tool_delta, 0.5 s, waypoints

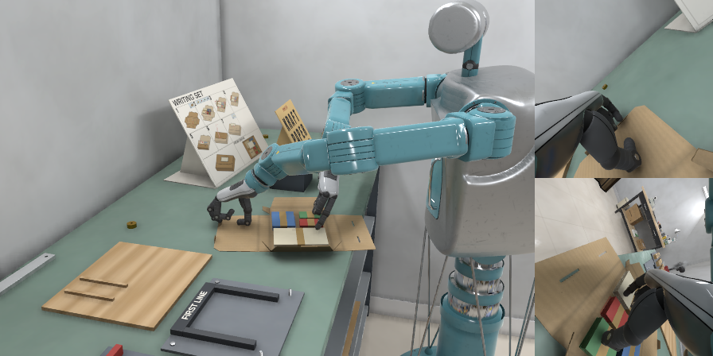R 123 554 1198, -35 94 0, 0 0 -100, 49, tips 16 3 124, 15 91 125, 6 44 74. L -103 582 1212, -11 99 1, 99 11 -8, 22, tips 17 -21 106, 17 -73 107, 6 -44 74. Base. Camera 583, 0 35 94, 100 1 0

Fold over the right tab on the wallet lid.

R501499503500501500499t504501500i500499500m500500500 L500502502482500500499t499500500i500502500m500500499 B500501500
